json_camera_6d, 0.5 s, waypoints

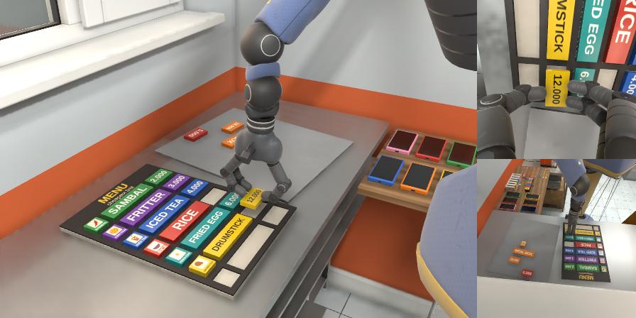R 39 87 1098, -5 87 50, -89 -27 38, 32, tips 0 -28 159, 15 27 160, -15 27 160. Base. Camera 661, 0 -87 -49
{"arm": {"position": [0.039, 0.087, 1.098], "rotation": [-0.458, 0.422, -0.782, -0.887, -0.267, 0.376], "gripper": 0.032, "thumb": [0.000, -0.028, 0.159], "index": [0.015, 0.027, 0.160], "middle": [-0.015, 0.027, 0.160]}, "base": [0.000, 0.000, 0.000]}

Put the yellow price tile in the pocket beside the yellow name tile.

{"arm": {"position": [0.037, 0.086, 1.096], "rotation": [-0.460, 0.413, -0.786, -0.886, -0.271, 0.376], "gripper": 0.017, "thumb": [0.000, -0.023, 0.156], "index": [0.015, 0.023, 0.158], "middle": [-0.015, 0.023, 0.159]}, "base": [0.000, 0.000, -0.001]}
